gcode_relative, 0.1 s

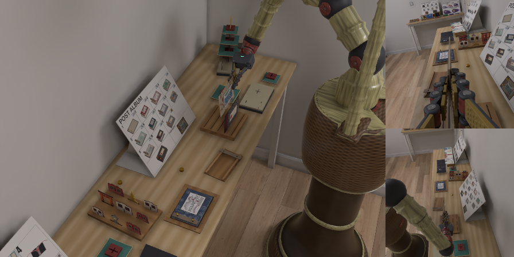R 550 76 213, -24 93 -27, 97 22 -12, 4. Base. Camera -338 1459 1447, 46 -57 -67, -79 -62 -1

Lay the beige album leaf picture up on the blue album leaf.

G91 G1 X-14.4 Y21.1 Z-2.9 A-1.5 B4.3 C-0.6 S0.4
